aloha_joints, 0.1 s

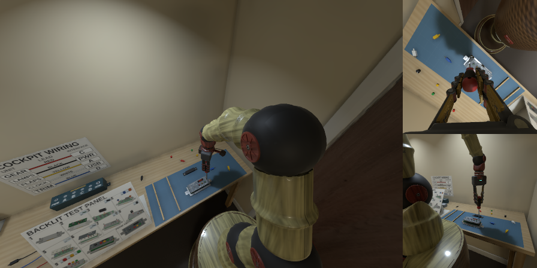R joints 9 -9 32 115 0 42 -56, 428 -62 1069, 0 0 -100, -74 68 0, 31. Torso joints 285. Base. Camera 49 156 1779, 64 -30 -71, -43 -90 0
[0.156, -0.153, 0.557, 2.001, 0.000, 0.736, -0.984, 0.23, 0.285, 0.000, 0.000, 0.000]

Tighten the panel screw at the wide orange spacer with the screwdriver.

[0.160, -0.157, 0.557, 2.004, 0.010, 0.737, -1.545, 0.17, 0.285, 0.000, 0.000, 0.000]
